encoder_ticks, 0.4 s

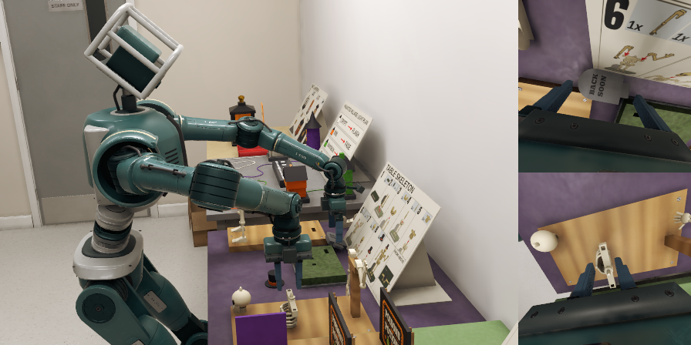R joints 101 55 -124 114 -94 65 -32, 399 -254 98, 0 0 -100, 100 0 0, 36. L joints 83 13 -113 43 -77 69 -152, 605 159 47, -1 0 -100, -3 -100 0, 110. Torso joints 382. Base. Camera 250 -1497 775, 7 95 -30, 99 -9 -5
3203,2673,633,3347,977,2785,1686,36,2988,2192,767,2539,1177,2830,316,110,382,0,0,2048

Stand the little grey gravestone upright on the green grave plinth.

3203,2673,633,3347,977,2786,1686,36,2948,2168,769,2482,1174,2810,290,110,382,0,0,2048
